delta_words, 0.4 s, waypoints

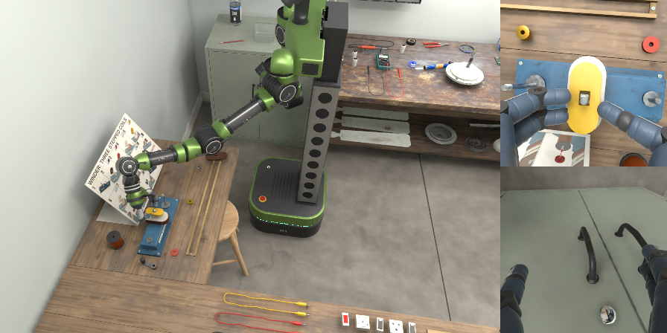R 116 1577 2052, -10 91 39, -99 -13 5, 126, tips 0 -75 146, 12 74 147, -12 74 147. L -407 1290 869, 35 94 2, -14 8 -99, 27, tips 0 23 129, 12 -21 130, -12 -21 130. Base. Camera 2175, 0 76 65, 100 1 0

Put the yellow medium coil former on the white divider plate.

R right 0 tipaway 0i500500500m500500500 L left 1 down 11 close 15t500494498i500504498m500507497 B500500500
